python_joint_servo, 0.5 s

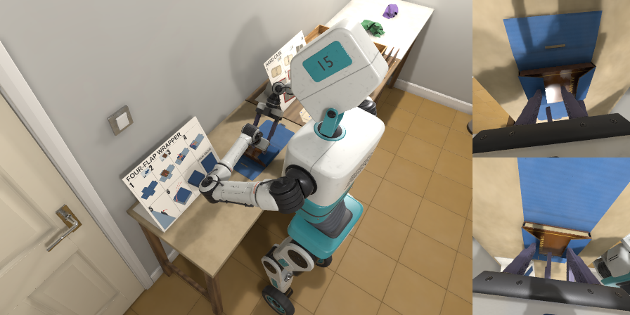R joints 64 52 -78 93 -72 66 -66, 448 -144 65, -10 58 -81, -99 -14 3, 80. L joints 58 16 -78 101 -122 70 -2, 411 -98 50, 12 -45 -88, 99 15 6, 50. Torso joints 380. Base. Camera -185 724 1207, 43 -47 -77, -74 -67 0
right.servo_j([1.121, 0.908, -1.363, 1.628, -1.260, 1.151, -1.155])
right.gripper.move(0.080)
left.servo_j([1.016, 0.285, -1.361, 1.767, -2.124, 1.214, -0.042])
left.gripper.move(0.050)
torso.move(0.380)
base.move(0.000, 0.000, 0.000)

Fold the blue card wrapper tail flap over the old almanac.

right.servo_j([1.061, 0.934, -1.379, 1.660, -1.306, 1.061, -1.161])
left.servo_j([1.004, 0.287, -1.367, 1.752, -2.137, 1.199, -0.045])
